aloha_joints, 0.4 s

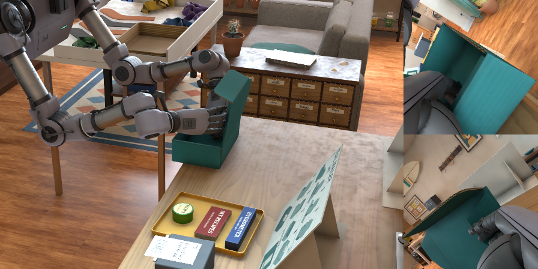R joints 21 0 98 62 -62 29, 610 -61 1006, 1 98 -21, 100 0 5, 96, tips 15 -12 123, 26 105 124, 5 107 125, -16 108 121, -40 102 103. L joints 35 -9 77 29 -91 -93, 625 102 862, 38 -1 -92, 9 100 3, 73, tips 15 -3 124, 25 -91 125, 5 -91 125, -15 -91 122, -37 -91 108. Torso joints 440. Base. Camera 1059 -1665 1781, -24 85 -46, 96 29 2
[0.604, -0.150, 1.338, 0.509, -1.594, -1.628, 0.76, 0.015, -0.003, 0.124, 0.025, -0.091, 0.125, 0.005, -0.091, 0.125, -0.015, -0.091, 0.122, -0.037, -0.091, 0.108, 0.364, 0.006, 1.715, 1.080, -1.084, 0.511, 1.00, 0.015, -0.012, 0.123, 0.026, 0.105, 0.124, 0.005, 0.107, 0.125, -0.016, 0.108, 0.121, -0.040, 0.102, 0.103, 0.440, 0.000, 0.000, 0.000]

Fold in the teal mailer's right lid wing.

[0.591, -0.164, 1.328, 0.465, -1.585, -1.644, 0.77, 0.015, -0.003, 0.124, 0.024, -0.092, 0.125, 0.005, -0.091, 0.126, -0.015, -0.090, 0.122, -0.038, -0.091, 0.108, 0.290, 0.090, 1.817, 1.142, -1.078, 0.541, 1.00, 0.016, -0.011, 0.123, 0.025, 0.105, 0.125, 0.005, 0.106, 0.125, -0.016, 0.109, 0.121, -0.040, 0.102, 0.103, 0.440, 0.000, 0.000, 0.000]
